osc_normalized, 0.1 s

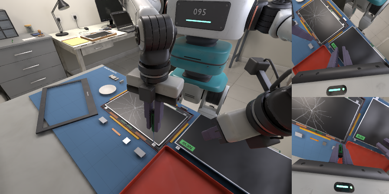R 551 43 111, 0 0 -100, -9 100 0, 13. L 499 193 119, -32 -38 -87, -77 63 0, 16. Base. Camera 801 195 443, -65 -46 -61, -56 83 -2

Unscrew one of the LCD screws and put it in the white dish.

[-0.002, -0.001, -0.023, 0.000, 0.000, -0.028, 1.00, 0.000, 0.000, 0.000, 0.000, 0.000, 0.000, 0.74, 0.000, 0.000, 0.000]
